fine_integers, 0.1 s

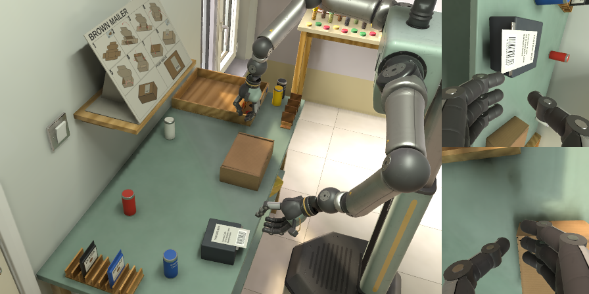R 581 -81 954, 14 0 -99, -99 2 -14, 12, tips 0 -16 145, 23 15 146, 0 14 146, -23 15 146. L 367 445 942, 78 2 -63, 62 6 78, 30, tips 0 25 145, 23 -22 147, 0 -23 146, -23 -23 146. Base. Camera 244 1423 2023, 21 -75 -63, -95 -31 4
58139,-8069,95382,-21224,21735,-1457,1247,0,-1612,14484,2303,1527,14632,0,1405,14640,-2303,1516,14630,36667,44514,94192,16272,17440,8053,2968,0,2467,14451,2303,-2220,14684,0,-2271,14641,-2303,-2251,14643,0,0,0

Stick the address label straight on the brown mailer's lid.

58167,-8067,95405,-21226,21737,-1467,369,0,-1112,14484,2303,1127,14632,0,905,14640,-2303,1116,14630,35386,47852,92057,15759,17082,9042,3034,0,2446,14458,2303,-2264,14698,0,-2326,14655,-2303,-2338,14673,-1,9,-1
